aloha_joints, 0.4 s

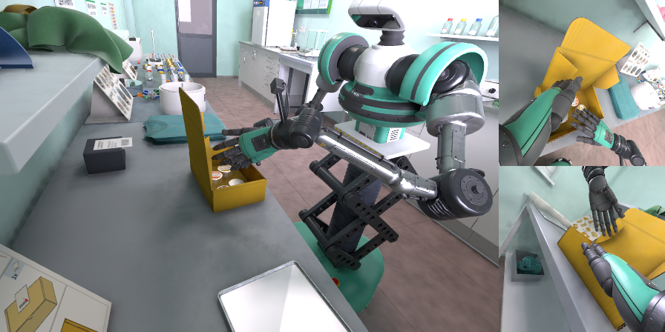R joints 7 26 -23 112 58 -37 -39, 472 -34 782, 34 39 -85, 52 68 52, 31, tips 56 104 75, 30 146 94, 4 154 101, -18 145 98, -40 121 87. L joints 40 43 -28 106 86 -62 61, 510 67 966, -27 -89 -37, -91 11 40, 31, tips 56 -104 74, 27 -143 97, 5 -157 96, -17 -145 98, -40 -123 85. Torso joints 224. Base. Camera 733 661 1244, -31 -81 -50, -95 32 7
[0.704, 0.757, -0.486, 1.855, 1.503, -1.087, 1.073, 0.32, 0.056, -0.104, 0.074, 0.027, -0.143, 0.097, 0.005, -0.157, 0.096, -0.017, -0.145, 0.098, -0.040, -0.123, 0.085, 0.119, 0.459, -0.394, 1.949, 1.020, -0.646, -0.674, 0.32, 0.056, 0.104, 0.075, 0.030, 0.146, 0.094, 0.004, 0.154, 0.101, -0.018, 0.145, 0.098, -0.040, 0.121, 0.087, 0.224, 0.000, 0.000, 0.000]

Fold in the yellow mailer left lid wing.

[0.670, 0.866, -0.402, 1.848, 1.668, -1.221, 0.955, 0.33, 0.056, -0.104, 0.075, 0.027, -0.143, 0.097, 0.005, -0.156, 0.098, -0.017, -0.145, 0.097, -0.040, -0.123, 0.085, 0.127, 0.456, -0.405, 1.923, 1.033, -0.652, -0.684, 0.31, 0.056, 0.104, 0.075, 0.026, 0.142, 0.098, 0.005, 0.154, 0.101, -0.018, 0.145, 0.097, -0.040, 0.123, 0.085, 0.223, 0.000, 0.000, 0.000]
